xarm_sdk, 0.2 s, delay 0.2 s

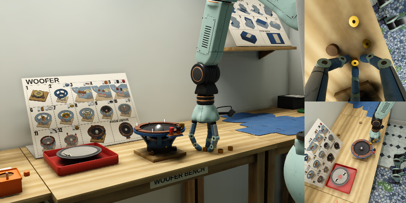R 396 3 17, 0 0 -100, -44 90 0, 26, tips 0 -21 146, 18 10 147, -18 11 147. Base. Camera -349 746 321, 81 -57 -14, -58 -82 -3
arm.set_servo_cartesian([396.1, 2.9, 16.5, 180.0, -0.1, -154.0])
arm.set_gripper_position(158)
arm.move_thumb(0.0, -21.3, 146.2)
arm.move_index(18.4, 10.4, 146.7)
arm.move_middle(-18.4, 10.6, 146.7)
base.move(0.0, 0.0, 0.0)

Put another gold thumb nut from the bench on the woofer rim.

arm.set_servo_cartesian([396.0, 3.1, 15.7, 180.0, 0.1, -154.0])
arm.set_gripper_position(104)
arm.move_thumb(0.0, -17.3, 147.2)
arm.move_index(13.4, 8.4, 146.7)
arm.move_middle(-13.4, 7.6, 146.7)
base.move(-0.1, -0.2, 0.0)
